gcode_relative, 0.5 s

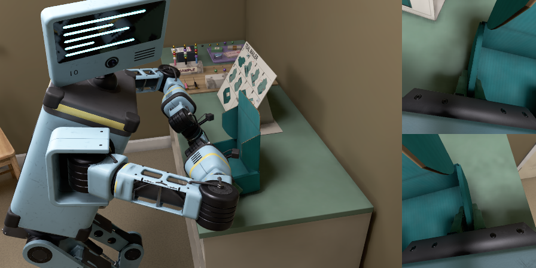R 495 -81 39, 59 4 -81, 7 -100 0, 16. L 466 143 28, 58 3 -81, 7 -100 1, 9. Base. Camera 233 -1115 918, 12 84 -53, 98 -17 -5

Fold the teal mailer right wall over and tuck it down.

T1 G91 G1 X-0.7 Y-0.1 Z-0.7 A0.0 B0.1 C-0.2 S8.6
T2 G91 G1 X0.0 Y0.0 Z0.0 A0.0 B0.0 C0.0 S7.0
